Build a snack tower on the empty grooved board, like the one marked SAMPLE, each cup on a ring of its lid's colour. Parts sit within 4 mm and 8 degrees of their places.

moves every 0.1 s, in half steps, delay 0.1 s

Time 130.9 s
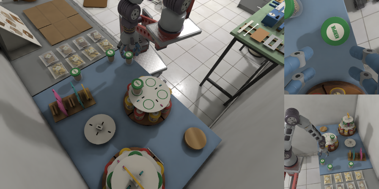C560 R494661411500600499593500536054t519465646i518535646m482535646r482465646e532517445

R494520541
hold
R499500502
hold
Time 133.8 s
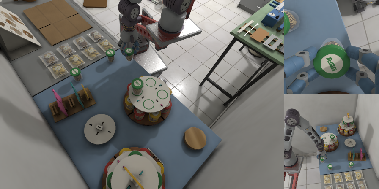C560 R495661415500600500593501536040t519472646i518529646m482528646r482472646e532517447

R540440422501502498500
R542444420500502498500
R542448420
R544448419500502498500
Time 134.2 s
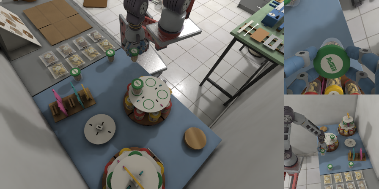C560 R502648400499600500594500535040t519472646i518529646m482528646r482472646e542514449

R543448417500502498500
R543448417
R543450417500502498500
R541450418
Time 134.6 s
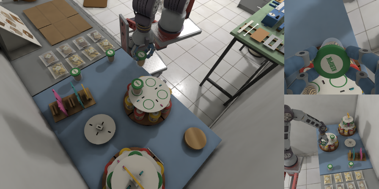C560 R511637383499600500594500533040t519472646i518529646m482528646r482472646e547514447

R542450420500502500500
R540450422498502500500
R535458434
R527468450
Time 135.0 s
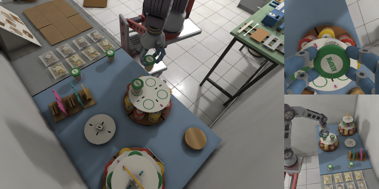C560 R520627366499600500595501532040t519472646i518529646m482528646r482472646e549515442

R516482471500502498500
hold
hold
hold
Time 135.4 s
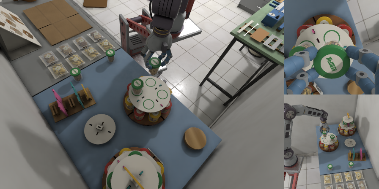C560 R523622359500600500595500531040t519472646i518529646m482528646r482472646e550515439

R498522499
R498548499
R498570500
R499576502
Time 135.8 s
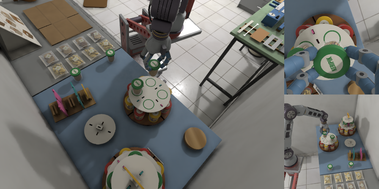C560 R523627359500600500595500531040t519472646i518529646m482528646r482472646e549516437

R500568500
R500554500
R500536500
R500524500
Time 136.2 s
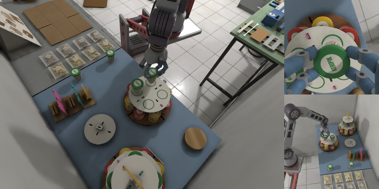C560 R523641359500600500595500531040t519472646i518529646m482528646r482472646e547519430

R500510500
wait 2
Rt499507498i500489497m500489497r500511497
Rt500502499i500496499m500496499r500504499
Rt500499500i500501500m500501500r500499500
hold
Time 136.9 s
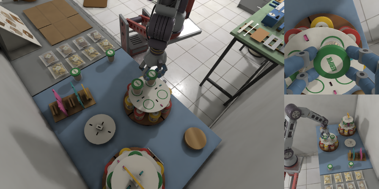C560 R523644359500600500595500531042t519471646i518530646m482529646r482472646e547520429

Rt500499500i500501500r500499500
Rt500499500m500501500r500499500
Rt500497500i500503500m500503500r500497500
Rt500494500i500506500m500506500r500494500
Rt500495500m500505500
Ri500502500m500503500r500497500
R500496500
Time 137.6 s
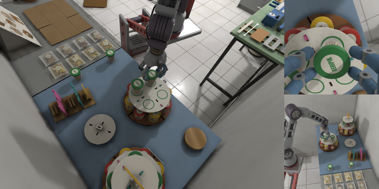C560 R523644359500600500595500531054t519466646i518535646m482534646r482466646e546520429

R498472500
R494450508
R469458534500502500500
R441484562502504500500
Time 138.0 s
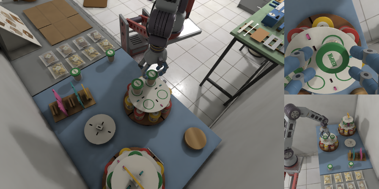C560 R522638360500600500595500531055t519465646i518535646m482535646r482465646e547519432

R426512576502506500500
R425530578
R425540578500504502500
R425540578500506502500
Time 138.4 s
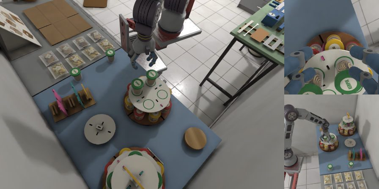C560 R509639374500600500596499528055t519465646i518535646m482535646r482465646e543517439

R425542578500506502500
R425542578500504502500
R427542578500504502500
R427542578500504502500
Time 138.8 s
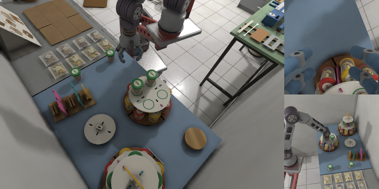C560 R494648390500600500597500525055t519465646i518535646m482535646r482465646e536517442

R425542578500506500500
R425540578
R427542578502504501500
R430540575502504501500
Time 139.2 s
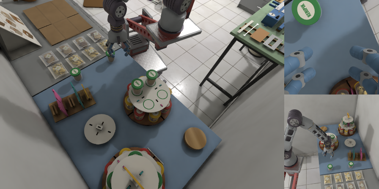C560 R478656406501600499598499521055t519465646i518535646m482535646r482465646e525520444

R438534565500504502500
R451526551500504502500
R472516530
hold
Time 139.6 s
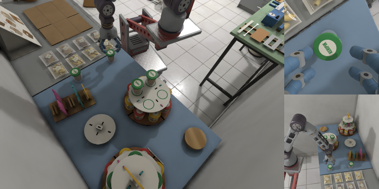C560 R466664420501600499598499519055t519465646i518535646m482535646r482465646e514524447

hold
hold
R500516498
R500534498
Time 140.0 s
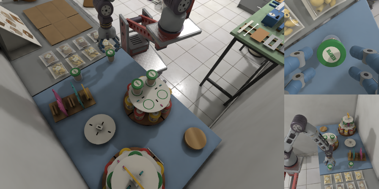C560 R465664421500600500598500518055t519465646i518535646m482535646r482465646e513524447

R500542500
R500536500
R500524500
hold
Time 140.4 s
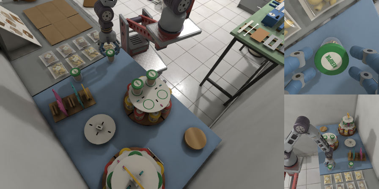C560 R465672421500600500598500518055t519465646i518535646m482535646r482465646e508528445

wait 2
Rt500503500i500497500m500497500r500503500
Rt500504500i500496500m500495500r500505500
Rt500504500i500496500
Rt500504500i500496500m500495500r500504500
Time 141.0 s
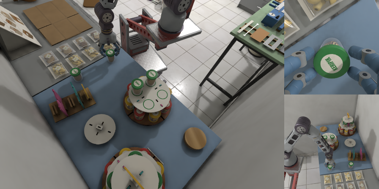C560 R465673421500600500598500518050t519467646i518533646m482533646r482468646e508528444

Rt500504500i500496500m500495500r500504500
Rt500504500i500496500m500495500r500500501
Rt500501500i500498500m500498500r500502500
Rt499505499i500492499m500492498r500509498
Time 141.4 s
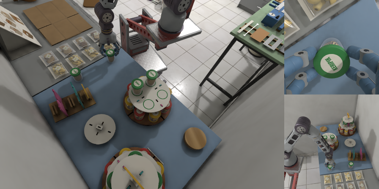C560 R465673421500600500598500518044t519470647i518530646m482529647r482469647e508528444

Rt499509498i500487497m500487497r500516496
Rt500511497i500485496m500485496r500516496
R500488500
R500466500r500514496
R501436498
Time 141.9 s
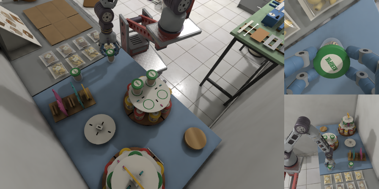C560 R465671421500600500598500518041t519472646i518529646m482528646r482472646e508528445

R506412492
R518402481
R533406465
R547416449
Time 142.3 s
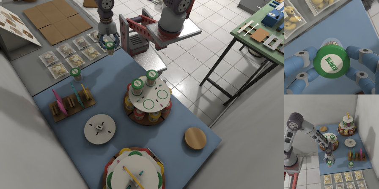C560 R467653418500600500598500518041t519472646i518529646m482528646r482472646e520521450

R557430439
R565444430500502498500
R568456425
R571462423
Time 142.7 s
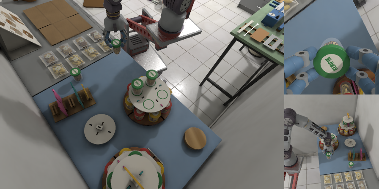C560 R479640405500600500598500517041t519472646i518529646m482528646r482472646e534515451

R571464423
R573464422
R571464421
R571466421498502499500
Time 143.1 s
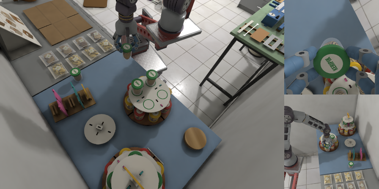C560 R492633391499600501599500517041t519472646i518529646m482528646r482472646e541514450

R571464423
R571464423
R571464423
R571464423
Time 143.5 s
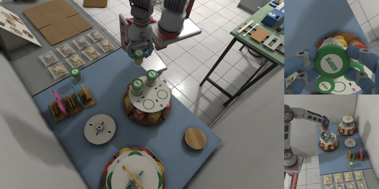C560 R508625373499600500599501516041t519472646i518529646m482528646r482472646e546514447

R571464423500502500500
R571466423
R571466423
R571478423500500498500
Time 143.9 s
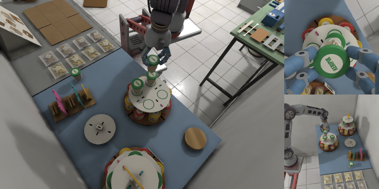C560 R523617357498600500599501515041t519472646i518529646m482528646r482472646e550515440

R571496423
R558522436
R536542460
R514540482
